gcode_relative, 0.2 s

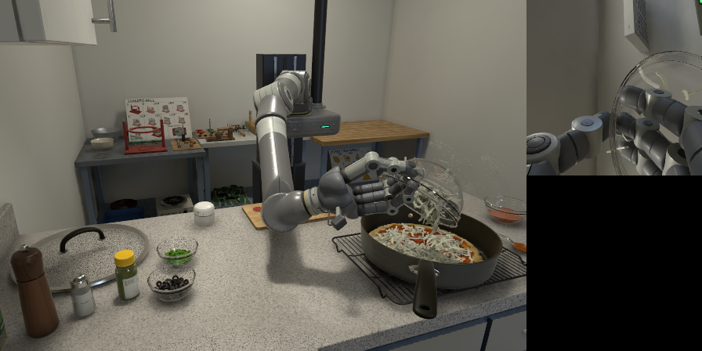R 863 -89 1185, 51 73 44, -7 55 -83, 0, tips 0 -10 174, 30 14 176, 0 10 179, -30 16 180. Base. Camera 1430 -557 1415, -90 28 -33, 30 95 0

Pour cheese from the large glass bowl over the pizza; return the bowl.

G4 P0
